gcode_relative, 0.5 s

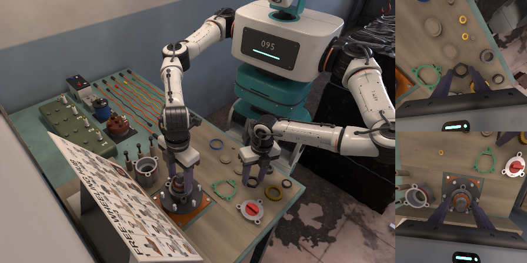R 574 -7 922, 0 0 -100, 10 100 0, 65. L 346 138 826, 0 0 -100, -85 53 0, 54. Base. Camera 919 358 1602, -56 -47 -68, -65 76 1

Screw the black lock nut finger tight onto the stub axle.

T1 G91 G1 X0.0 Y0.0 Z0.0 A0.0 B0.0 C0.0 S60.9
T2 G91 G1 X-0.2 Y-0.2 Z-5.0 A0.0 B0.0 C0.0 S36.9
